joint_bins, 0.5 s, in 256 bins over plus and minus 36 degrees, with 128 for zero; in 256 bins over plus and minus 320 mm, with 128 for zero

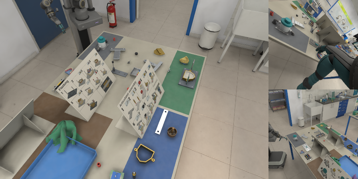R joints 61 24 12 83 32 59 -76, 434 -316 202, 0 0 -100, 98 20 0, 81, tips 13 -24 95, 17 103 96, 3 103 97. Torso joints 516. Base. Camera 1923 -521 1032, -54 34 -77, 55 84 -1

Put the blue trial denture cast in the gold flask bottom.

128 128 128 128 128 128 128 255 128 128 128 128 128 128 128 128 128 128 150 77 185
